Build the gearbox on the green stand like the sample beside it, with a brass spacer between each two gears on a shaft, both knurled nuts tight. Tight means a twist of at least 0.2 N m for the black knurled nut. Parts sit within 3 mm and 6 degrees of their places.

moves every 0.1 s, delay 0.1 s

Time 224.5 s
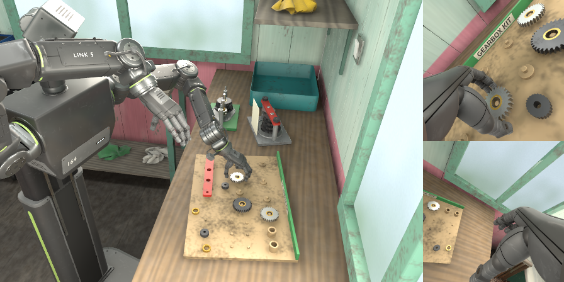C535 R474620426500600500589500454081t513490603i518589604m503590605r489590602l476588586e396566386 L523717496500600500401500517057t513496604i520426605m505426605r492466556l482467550e471646566

Lt500492500i500504500m500503500
L499499499t501481497i499508499m500507498r500500498l500500498
Lt503466490i499514497m499513495
Lt504461486i498520496m499518494r500500497l501500498
Lt504463487l501500498
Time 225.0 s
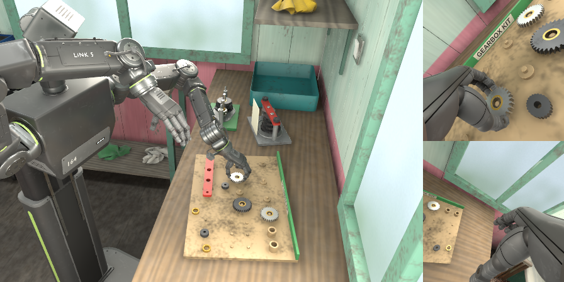C535 R474620426500600500589500454081t513490603i518589604m503590605r489590602l476588586e396566386 L523717496500600500402500518041t513486604i520432605m505433605r492466554l482467548e471646566

Lt504461485i498524494m500522493r500500498
L499496500t503464487i498523495m500520494r500500498l500500498
L499492500t502468490i498519497m500517496r500500498l500500498
L498485502t502473493i498515498m501514497r500500498
L498479505t501478495i499512498m501511498r500500498l500500498
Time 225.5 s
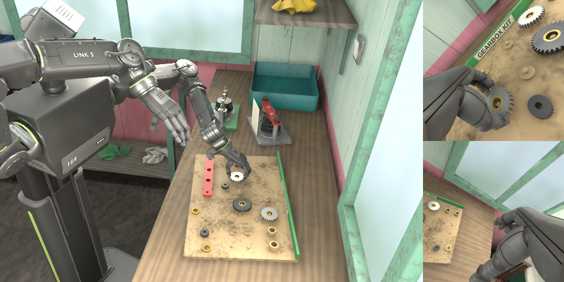C535 R474620426500600500589500454081t513490603i518589604m503590605r489590602l476588586e396566386 L523716496500600500402500518040t513486605i520433605m504434605r492467551l482467546e471646566

L497477515t500484497i499510499m501509498r500500498
L496479527500499500500t500486498i499509499m500507499r500499498l500499499
L495481541t500487498l500499499
L493482552t501482497i499510499m500509498
L492481560t502476495i499513498m500512497r499499499l500499499
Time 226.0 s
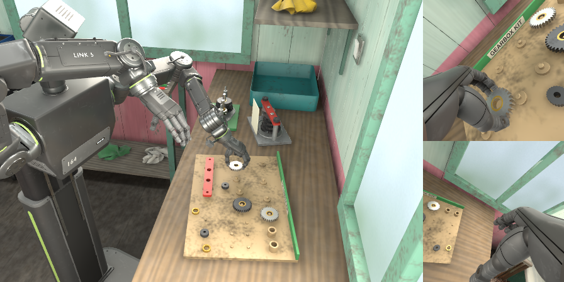C535 R474620426500600500589500454081t513490603i518589604m503590605r489590602l476588586e396566386 L522708506500600500401500517042t512488605i520433605m505434606r492466548l482466544e465640572

L492480565t503471492i499515497m500514496e455469528
L492479567501499500500i498515497e452471524
L492479567r500499500
L492479567t503473493
L492479568
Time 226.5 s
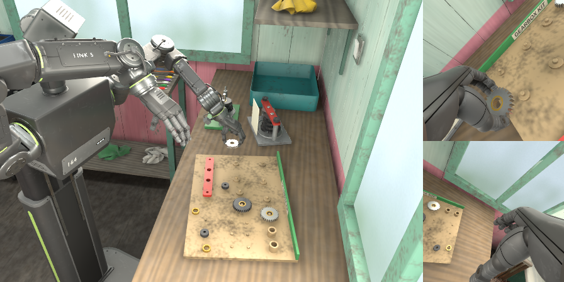C535 R474620426500600500589500454081t513490603i518589604m503590605r489590602l476588586e396567386 L519700532500600500401500516041t512487605i520434605m505434605r491465547l482465543e447627583

L492479568500499500500t502476494i499513498m500512497
L492479568t502477495i499512498m500511497
L492479567t502478495m500510497r500499499
L493479567i499511498e474480500
L492481568t502479495e475493502
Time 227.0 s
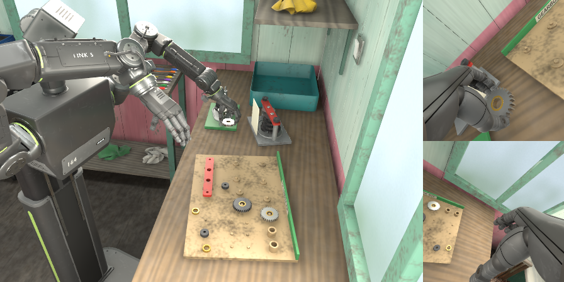C535 R474620426500600500589500454081t513490603i518589604m503590605r489590602l476588586e396567386 L516693560499600500401499516041t512488605i520434605m506434605r492464547l482465543e432615585

L492484569500499499500e476505504
L492488569t502477495i498512498m500511497e478516506
L491492569t503474494i498513498
L491495567m499512497
L492498563501500500500
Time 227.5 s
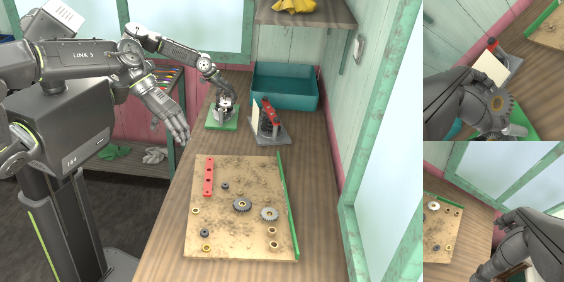C535 R474620426500600500589500454081t513490603i518589604m503590605r489590602l476588586e396567386 L514688588500600499401500514041t513488604i520434605m506434605r492464547l482465543e422617587

L493499553
L494500542
L495503528
L497507516
L498508507
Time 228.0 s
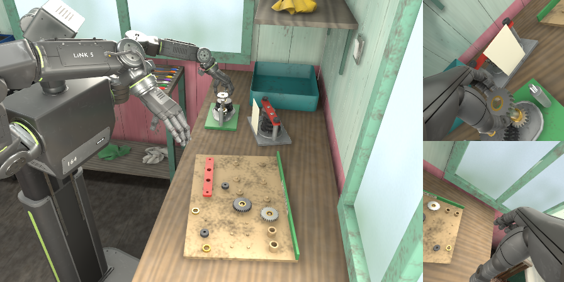C535 R474620426500600500589500454081t513490603i518589604m503590605r489590602l476588586e396567386 L512689607500600500401500514041t513488604i520434605m505435605r492464547l482465543e422624588

hold
hold
hold
hold
L499499499500499500500t501474494m501511497
L499500499
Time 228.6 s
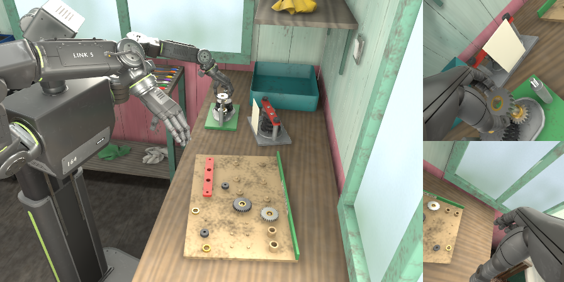C535 R474620426500600500589500454081t513490603i518589604m503590605r489590602l476588586e396567386 L512691608500600500401500514041t513488604i520434605m505435605r492464547l482465543e423626588

L500502499
L500503499
L499504499
L499505499
L498505499
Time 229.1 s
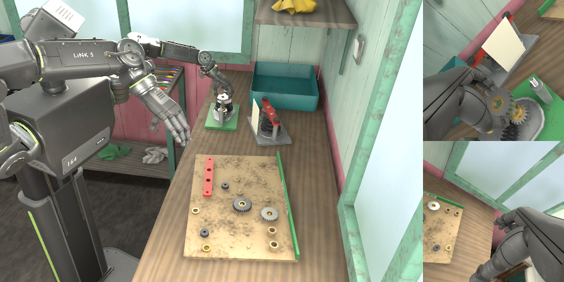C535 R474620426500600500589500454081t513490603i518589604m503590605r489590602l476588586e396567386 L512692608500600500401500513041t512488604i520434605m506435605r492464547l482465543e423626588

L498505499
L499504499
L499503499
hold
hold
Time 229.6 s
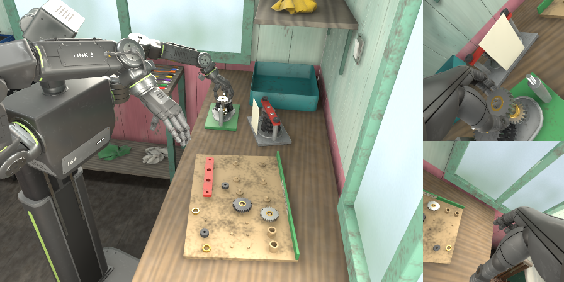C535 R474620426500600500589500454081t513490603i518589604m503590605r489590602l476588586e396567386 L512695608500600500401500513041t512488604i520434605m506435605r492464547l482465543e424627588

hold
L498505499
L498511500
L499518500
L499521500
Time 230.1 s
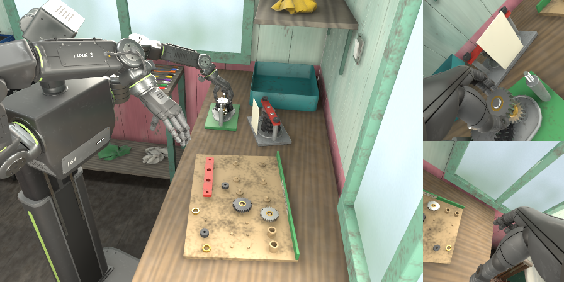C535 R474620426500600500589500454081t513490603i518589604m503590605r489590602l476588586e396567386 L512697608500600500401500514041t512488604i520434605m506435605r492464547l482465543e424628588

L499519499
L498514499
L498508499
hold
hold
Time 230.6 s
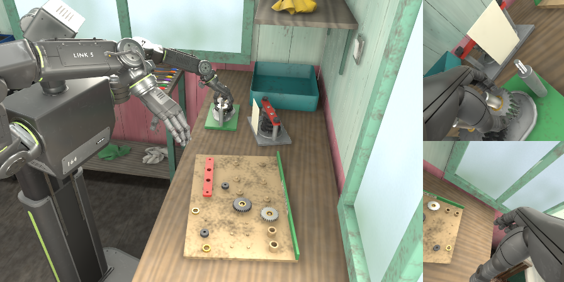C535 R474620426500600500589500454081t513490603i518589604m503590605r489590602l476588586e396567386 L512704608500600500401500514041t512488604i520434605m506435605r492464547l482465543e426631588

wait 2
Lt501487498i499507499m500506498
L499497499t499500500i500501500m500501500
Lt500501500i500499500m500499500
L499494499t500501500i500498500m500498500
L498486500t500501500i500497500m500498500
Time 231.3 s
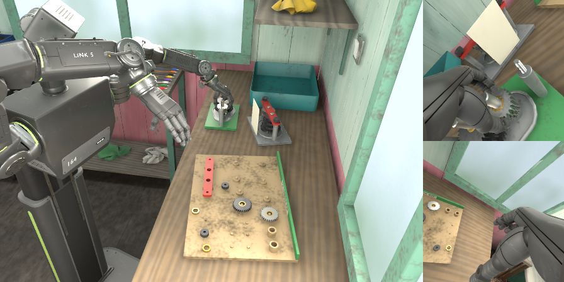C535 R474620426500600500589500454081t513490603i518589604m503590605r489590602l476588586e396567386 L512704608500600500401500513045t512490604i520432605m506433605r492464547l482465543e426631588

L498476499t500502500i500497500m500497500
L498465496t501508500i500492500m500492500r500501503l500500502
L498459491t501509500i500491500m500491500l500501502
L497464480500502500500i500494500r500502506l500502505
L496473467500503500500t500503500r500500503l500501503
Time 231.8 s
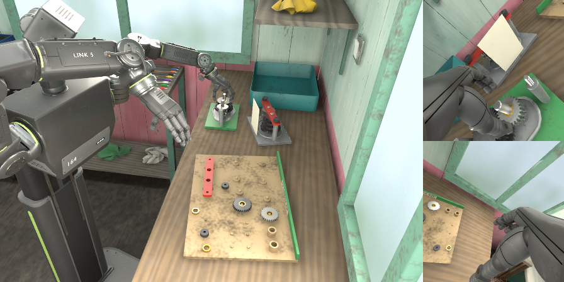C535 R474620426500600500589500454081t513490603i518589604m503590605r489590602l476588586e396567386 L512693606500600500401500513062t513498605i520423605m506424605r492465549l482466545e423627588

L494485452500505500500r500500503
L494492441500505500500r500500502l501500501
L493497432499506500500
L492500428499506500500t500499500r500500502l500500501
L492503425499507500500r500500501l500500501
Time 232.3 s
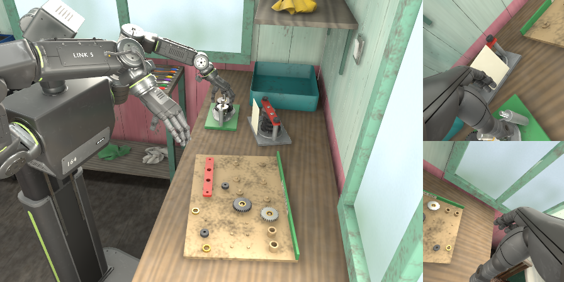C535 R474620426500600500589500454081t513490603i518589604m503590605r489590602l476588586e396567386 L510688586500600501402499520065t512500605i520422605m506423605r492465554l482467548e419618587

L491505424499507500500l500500501
L492507424499507500500r500501501l500500501
L491509424499506500500l500500501
L491510424499506500500
L491510424499506500500
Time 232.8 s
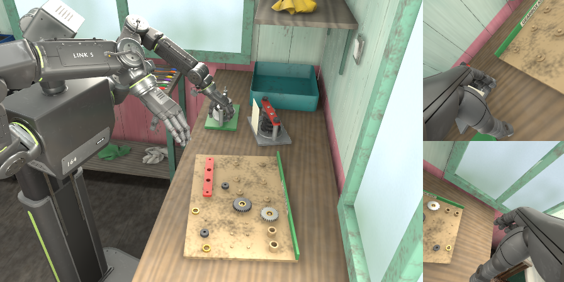C535 R474620426500600500589500454081t513490603i518589604m503590605r489590602l476588586e396567386 L508690556499600501404499528064t512499604i520422605m506423605r492466555l482467549e424609585

L492509425499507499500
L493509426499507499500
L493509426499506499500
L492509425499506500500
L492509425499506500500
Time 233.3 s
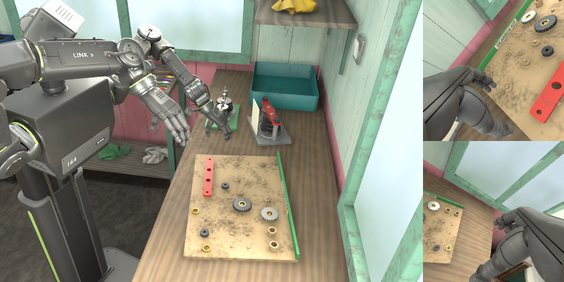C535 R474620426500600500589500454081t513490603i518589604m503590605r489590602l476588586e396567386 L505695526500600500407499537064t512499604i520422605m506423605r492466555l482467550e435618585

L492508425500506500500
L492509425500506499500
L492509426500506499500
L492509426499507499500
L492509426499507500500e555541453
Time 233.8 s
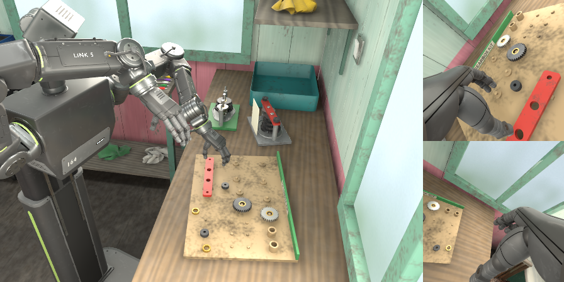C535 R474620426500600500589500454081t513490603i518589604m503590605r489590602l476588586e396566386 L502699496500600501411500545064t512499604i520422605m506423605r492466555l482467550e458633578

L491509425499507500500e552539447
L491508425500506500500e549536441
L491508425500506499500e543534436
L491509425500506500500e537531433
L491509426500507499500e530529431
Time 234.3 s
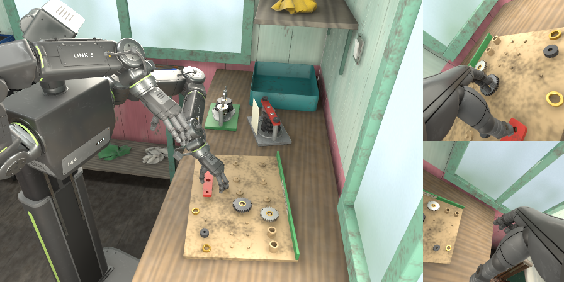C535 R474620426500600500589500454081t513490603i518589604m503590605r489590602l476588586e396567386 L500703466500600500415500553064t512499604i520422605m506423605r492466555l482467550e478649556

L491509426499507500500e525523430
L491509426499507500500e522513428
L491509426499506500500e520501427
L492508431499506499500e515495430
L493507437500505499500e509496438
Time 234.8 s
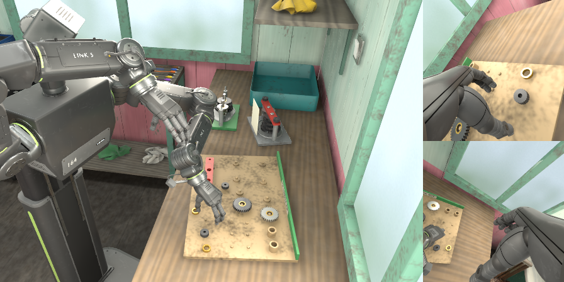C535 R474620426500600500589500454081t513490603i518589604m503590605r489590602l476588586e396567386 L497707436499600500420499560064t512499604i520422605m506423605r492466555l482467550e489657528

L494506450500504499500e503500451
L495504463499503500500
L497502479499502500500
hold
L500500497
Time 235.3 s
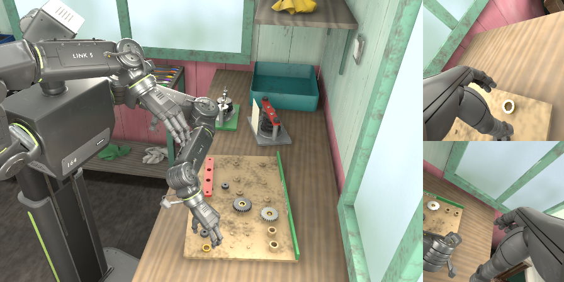C535 R474620425500600500589500454081t513490603i518589604m503590605r489590602l476588586e395567386 L495709419500600500423500564064t512499604i520422605m506423605r492466555l482467550e491656509

hold
hold
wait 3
L499499502
hold
hold
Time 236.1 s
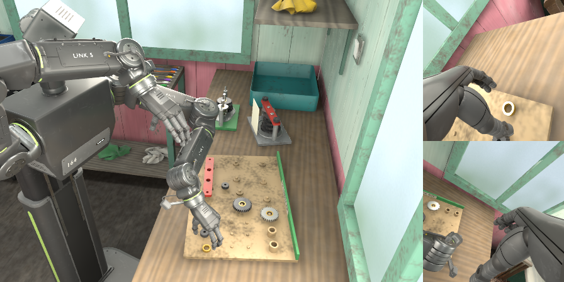C535 R474620425500600500589500454081t513490603i518589604m503590605r489590602l476588586e395567386 L495709418500600500423500564064t512499604i520422605m506423605r492466555l482467550e491657508

hold
L499500500
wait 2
L500505500t500494500i500505500m500506500
L501512499t500489500i500511500m500511500
L501519498t500488500i500512500m500512500
L501522498t500499500i500500499m500501500
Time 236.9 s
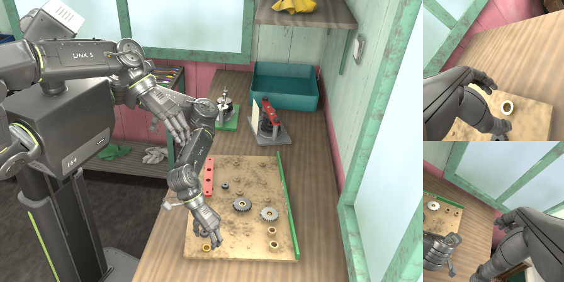C535 R474620426500600500589500454081t513490603i518589604m503590605r489590602l476588586e395567386 L495711418500600500423500564049t513492605i520430605m506430605r492466555l482467550e491657508

L500521499t501489499i500505500m499505499r500500499
L500516500t500499500i500503500m500503500r499500500
L499510501t500496500i500505500m500504500r500500501
Lt500491498i500505499m500505499r500500499
L499502500t502477494i499511498m499511497r500500498l501500498
